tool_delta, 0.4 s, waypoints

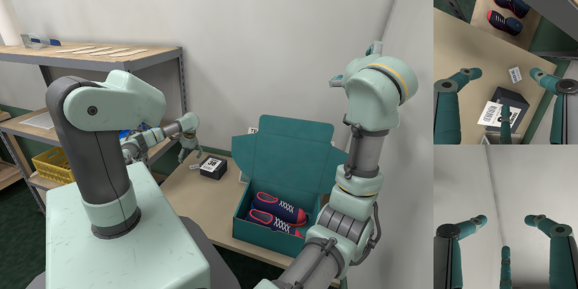R 356 133 571, 42 11 90, -69 -61 39, 75, tips 0 -45 147, 39 23 146, -39 23 146. L -160 660 1019, -15 95 27, -48 -31 82, 93, tips 0 55 147, 47 -27 146, -47 -28 147. Base. Camera 800, 0 51 86, 100 1 0

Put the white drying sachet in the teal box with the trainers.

R499501496500500500501t500500500i500500500m500500500 L502499497500500500501t500500500i500500500m500500500 B518511499
